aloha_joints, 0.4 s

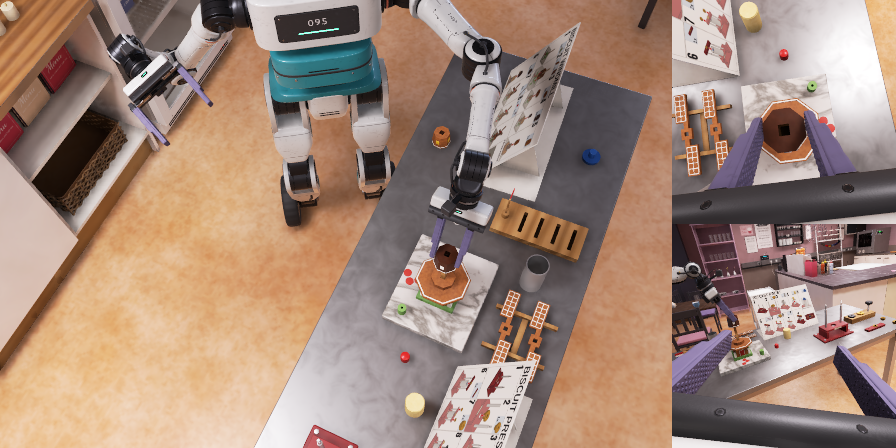R joints -15 30 69 138 -72 81 -9, 349 -340 395, 82 56 -16, 51 -82 -26, 128. L joints 94 27 -91 45 -82 70 -15, 714 227 238, 35 -22 -91, -55 -84 0, 51. Torso joints 392. Base. Camera 1384 3 1725, -47 -1 -88, 11 99 -7
[1.639, 0.466, -1.580, 0.794, -1.435, 1.218, -0.265, 0.40, -0.259, 0.527, 1.199, 2.402, -1.252, 1.409, -0.159, 1.00, 0.392, 0.000, 0.000, 0.000]

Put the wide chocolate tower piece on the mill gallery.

[1.550, 0.469, -1.590, 0.800, -1.456, 1.126, -0.274, 0.39, -0.258, 0.527, 1.198, 2.403, -1.253, 1.408, -0.158, 1.00, 0.392, 0.000, 0.000, 0.000]
